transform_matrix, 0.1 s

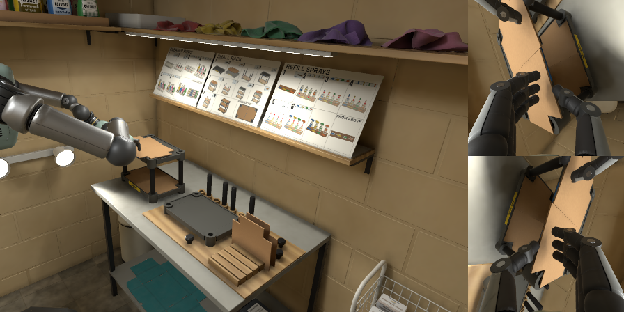R 605 28 1040, 63 40 -67, 56 36 75, 20, tips 0 -20 145, 23 18 147, 0 18 147, -23 18 147. L 614 181 1040, 59 -44 -67, -53 41 -74, 20, tips 0 20 145, 23 -18 146, 0 -18 147, -23 -18 146. Base. Camera -93 -1310 1619, 68 64 -37, 70 -71 6
right matrix: -0.539 0.562 0.628 0.605 0.842 0.360 0.401 0.028 -0.001 0.745 -0.667 1.040; gripper: 0.020; thumb: 0.000 -0.020 0.145; index: 0.023 0.018 0.147; middle: 0.000 0.018 0.147; ring: -0.023 0.018 0.147
left matrix: -0.601 -0.535 0.594 0.614 -0.800 0.405 -0.443 0.181 -0.003 -0.741 -0.671 1.040; gripper: 0.020; thumb: 0.000 0.020 0.145; index: 0.023 -0.018 0.146; middle: 0.000 -0.018 0.147; ring: -0.023 -0.018 0.146
base: 0.000 0.000 0.000

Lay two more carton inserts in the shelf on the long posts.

right matrix: -0.538 0.563 0.627 0.617 0.843 0.361 0.399 0.029 -0.002 0.743 -0.669 1.041; gripper: 0.021
left matrix: -0.601 -0.536 0.593 0.624 -0.800 0.405 -0.443 0.181 -0.003 -0.741 -0.672 1.040; gripper: 0.021; index: 0.023 -0.018 0.147
